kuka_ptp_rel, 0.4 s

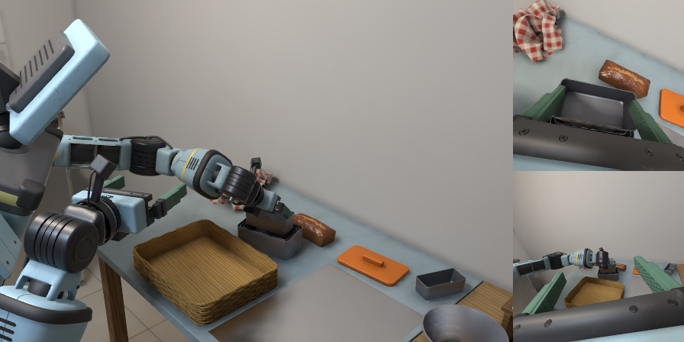R joints 49 61 27 134 -68 59 -7, 395 -263 426, 56 83 -7, 83 -56 6, 110. L joints 108 9 -81 63 -151 98 94, 711 164 123, 51 54 -67, 72 -69 -1, 103. Torso joints 387. Base. Camera 400 -1064 809, 20 89 -41, 98 -22 0

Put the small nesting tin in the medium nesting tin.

L: PTP_REL {A1 0.88, A2 -0.18, A3 -7.33, A4 -1.37, A5 4.53, A6 -4.12, A7 4.51}
L: GRIP(107.9)
